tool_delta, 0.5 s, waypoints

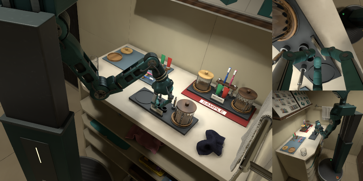R 170 750 818, -3 100 -3, -98 -2 22, 14, tips 0 -15 151, 15 9 152, -12 7 151. Base. Camera 821, 5 63 77, 100 -8 0

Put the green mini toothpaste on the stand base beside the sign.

R463504452523482550518t500491501i506504500m490505501 B500500500
